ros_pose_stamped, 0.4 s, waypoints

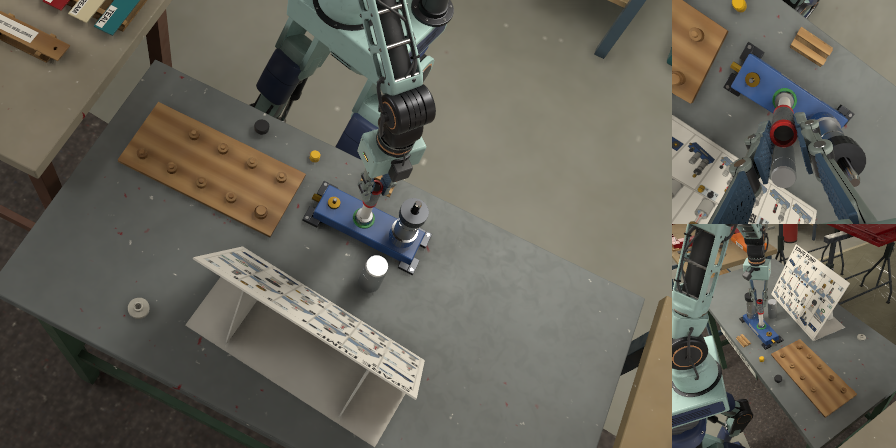R 320 310 177, 0 -1 -100, -89 45 0, 26. Base. Camera 978 559 1495, -38 -18 -91, -64 75 12
pose: {position: {x: 0.3195, y: 0.3104, z: 0.1767}, orientation: {x: 0.524, y: -0.852, z: 0.004, w: 0.002}}
gripper: {position: 0.0259}
base: {forward: 0.0000, left: 0.0000, turn_left: 0.000}

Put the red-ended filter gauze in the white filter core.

pose: {position: {x: 0.3198, y: 0.3109, z: 0.1564}, orientation: {x: 0.524, y: -0.852, z: 0.004, w: 0.002}}
gripper: {position: 0.0179}
base: {forward: -0.0001, left: -0.0006, turn_left: 0.000}
